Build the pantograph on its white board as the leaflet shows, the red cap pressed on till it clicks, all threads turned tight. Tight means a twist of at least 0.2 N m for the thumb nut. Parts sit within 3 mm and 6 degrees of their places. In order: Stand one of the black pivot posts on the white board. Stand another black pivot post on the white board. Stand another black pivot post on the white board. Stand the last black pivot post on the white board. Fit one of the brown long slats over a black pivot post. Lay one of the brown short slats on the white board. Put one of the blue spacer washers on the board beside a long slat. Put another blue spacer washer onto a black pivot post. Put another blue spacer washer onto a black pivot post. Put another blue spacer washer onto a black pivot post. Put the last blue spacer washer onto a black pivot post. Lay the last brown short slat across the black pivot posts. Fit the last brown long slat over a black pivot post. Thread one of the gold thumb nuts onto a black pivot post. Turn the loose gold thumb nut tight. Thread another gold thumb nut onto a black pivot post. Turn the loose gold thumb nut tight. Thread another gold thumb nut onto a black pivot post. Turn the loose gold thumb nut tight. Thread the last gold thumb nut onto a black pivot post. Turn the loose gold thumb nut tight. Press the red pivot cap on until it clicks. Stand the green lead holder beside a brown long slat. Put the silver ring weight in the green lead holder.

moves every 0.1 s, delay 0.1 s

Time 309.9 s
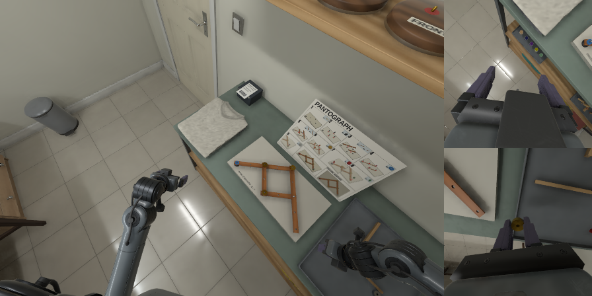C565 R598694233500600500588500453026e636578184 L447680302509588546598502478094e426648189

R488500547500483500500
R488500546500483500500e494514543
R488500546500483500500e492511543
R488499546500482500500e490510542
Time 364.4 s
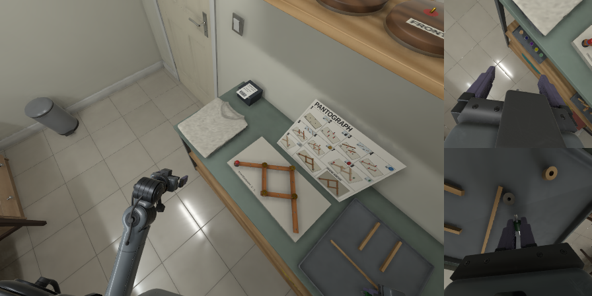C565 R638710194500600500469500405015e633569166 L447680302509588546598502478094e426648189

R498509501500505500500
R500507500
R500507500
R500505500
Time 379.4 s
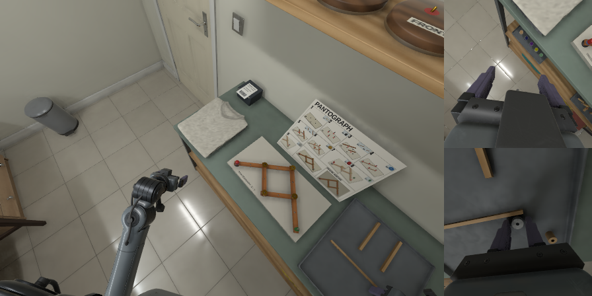C565 R651714191500600500562500422033e634573171 L447680302509588546598502478094e426648189

hold
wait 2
R500500500500500500491
hold
hold
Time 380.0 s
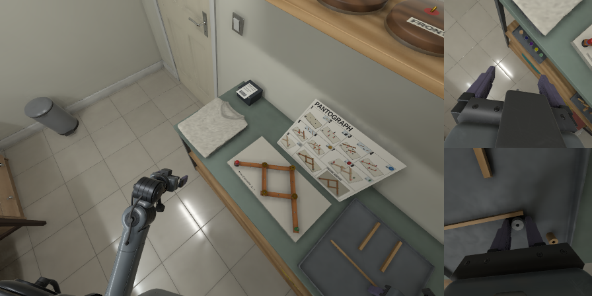C565 R651715191500600500562500422033e634573172 L447680302509588546598502478094e426648189

hold
hold
R500500500500500500491
hold
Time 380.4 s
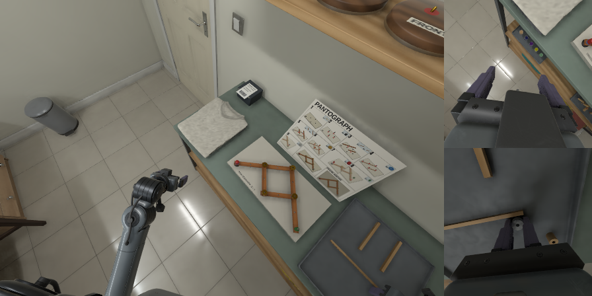C565 R651715191500600500562500422023e634574172 L447680302509588546598502478094e426648189

hold
hold
R500500500500500500491
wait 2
R500490500
R500478500500501500500
R500467500500503500500
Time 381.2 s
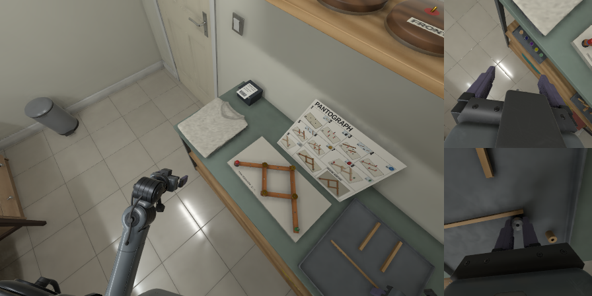C565 R651711191500600500562500422022e634572171 L447680302509588546598502478094e426648189

R498461501500505500500
R488462509500507500500
R477468519500507500500
R468481527500507500500
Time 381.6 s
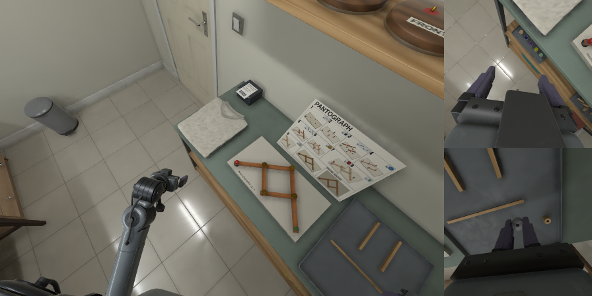C565 R648695194501600500555500417022e629563158 L447680302509588546598502478094e426648189

R462492531500507501500
R459498533500506501500
R460499533500506500500
R460500533500507500500
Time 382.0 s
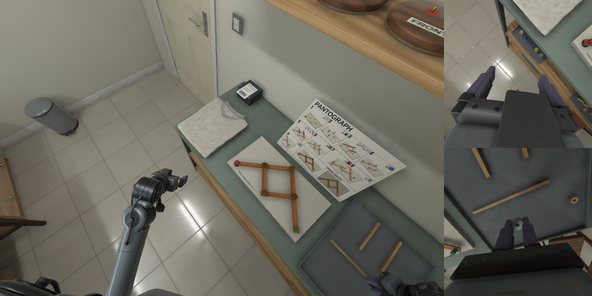C565 R631692207500600500547500412022e630563159 L447680302509588546598502478094e426648189

R460500532500507501500
R460500532500507501500
R460500532500507500500
R460500533500506500500
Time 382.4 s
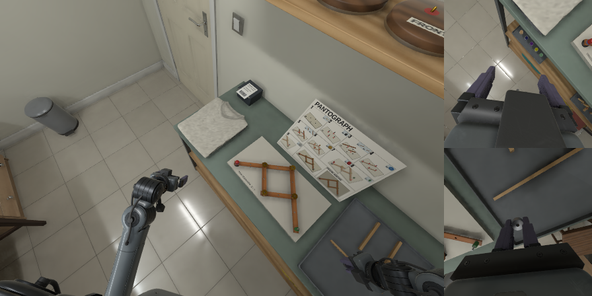C565 R613692221500600500537500407022e634569170 L447680302509588546598502478094e426648189

R460500532500506500500
R460500532500507500500
R461500532500507500500
R463500531500507500500e497518549
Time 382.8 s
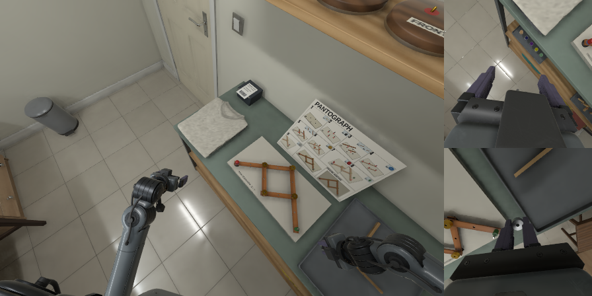C565 R595692236500600500527500404022e636578187 L447680302509588546598502478094e426648189

R466500528500507500500e494515548
R472500523500506500500
R478501516499505500500
R486500511500504500500
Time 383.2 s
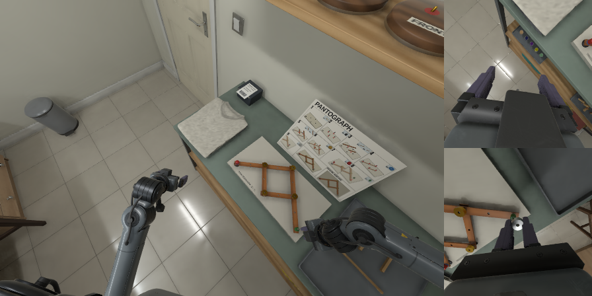C565 R582692247500600500518500402022e634585206 L447680302508588546598502478094e426648189

R493499506
R497500502500501501500
hold
R500500500500500500500
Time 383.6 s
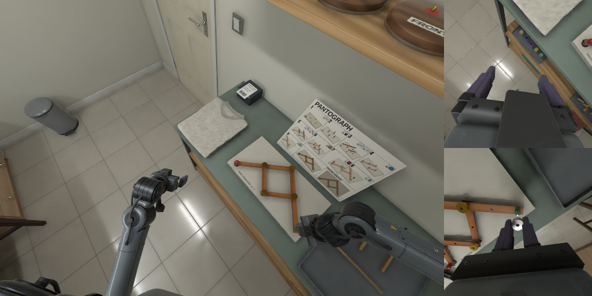C565 R579692249500600500515500401022e632587212 L447680302509588546598502478094e426648189

hold
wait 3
R502509500
R504518500
R503516500
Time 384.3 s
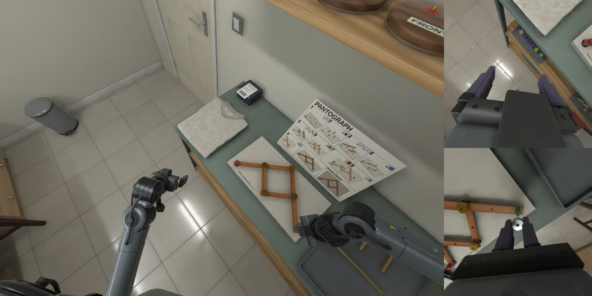C565 R579693249500600500515500401022e632588212 L447680302509588546598502478094e426648189

R501510500
R500506500
R500505500
R500506500
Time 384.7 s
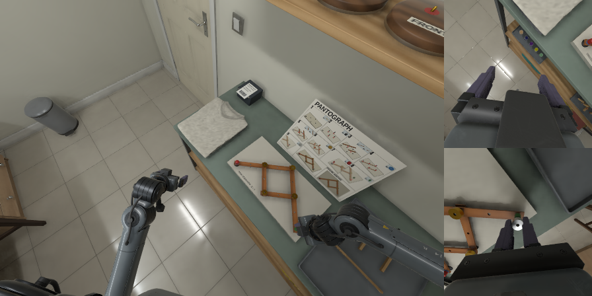C565 R580698249500600500515500401022e632590212 L447680302509588546598502478094e426648189

R500507500
R500506500
R500505500
hold
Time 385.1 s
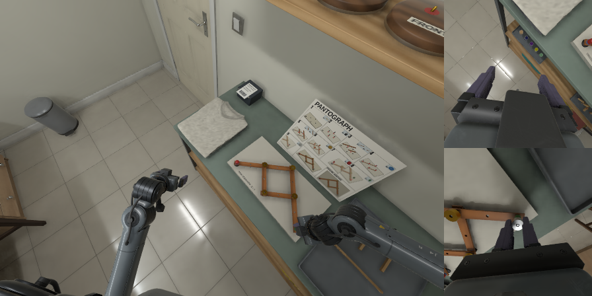C565 R580701249500600500515500401022e631592213 L447680302509588546598502478094e426648189

hold
hold
R500500500500500500510
hold
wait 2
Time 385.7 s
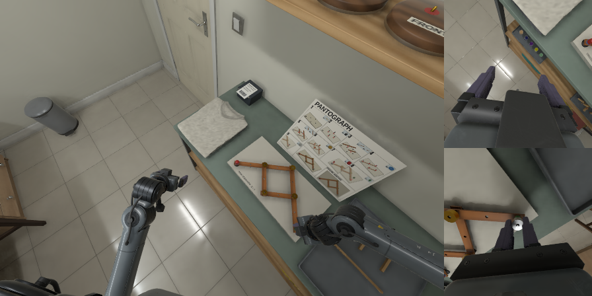C565 R580702249500600500515500401022e631592213 L447680302509588546598502478094e426648189

hold
hold
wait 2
R501492500
R501482500
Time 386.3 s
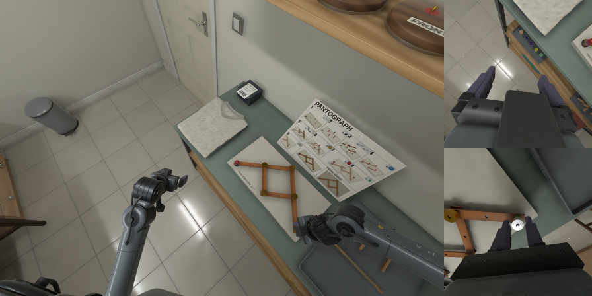C565 R580702249500600500515500401032e631592213 L447680302509588546598502478094e426648189

R501472500
R502466499
R512466495
R523471490
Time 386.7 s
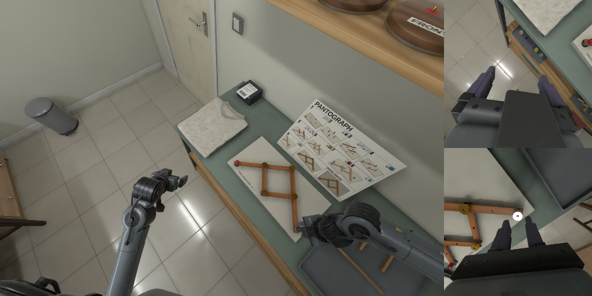C565 R581689249500600501515501401032e633587210 L447680302509588546598502478094e426648189

R533481486
R538491483
R538497484
R535499485
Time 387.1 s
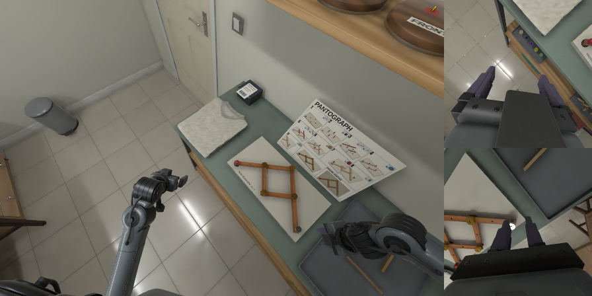C565 R596681243500600500515500401032e636578194 L447680302509588546598502478094e426648189

R529500488
R522500490
R514500494
R508500497
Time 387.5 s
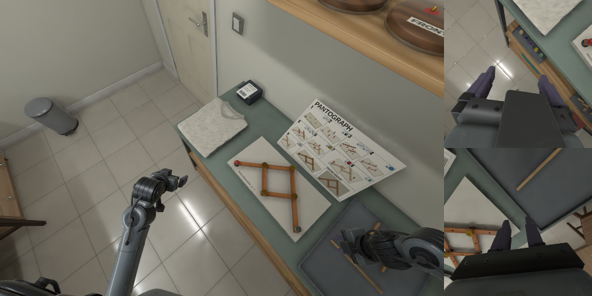C565 R607681238500600500515500401032e636574182 L447680302509588546598502478094e426648189

hold
R501500500
hold
hold
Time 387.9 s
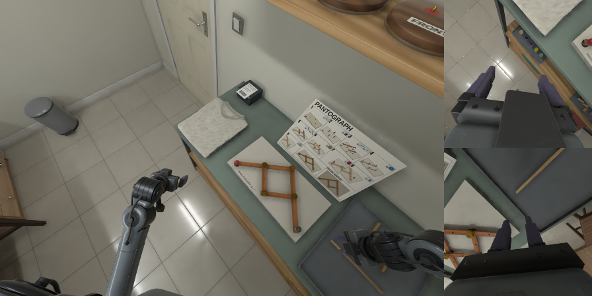C565 R609681237500600500515500401032e636573180 L447680302509588546598502478094e426648189

hold
hold
hold
hold
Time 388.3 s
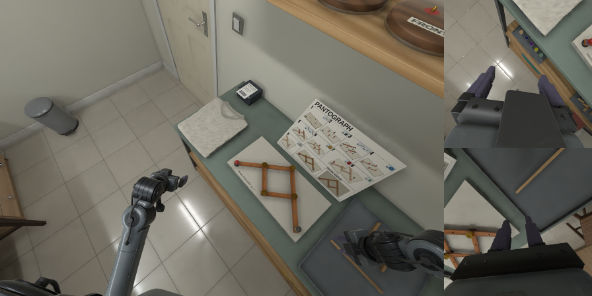C565 R609681237500600500515500401032e636573180 L447680302509588546598502478094e426648189

hold
hold
hold
hold
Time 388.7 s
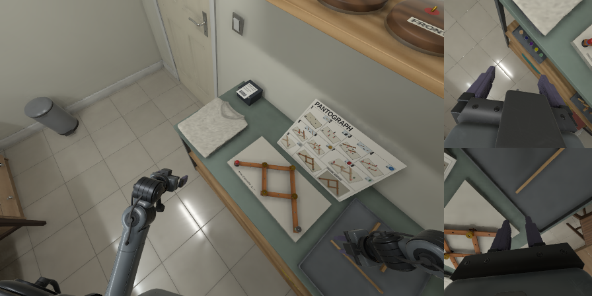C565 R609681237500600500515500401032e636573180 L447680302509588546598502478094e426648189

done
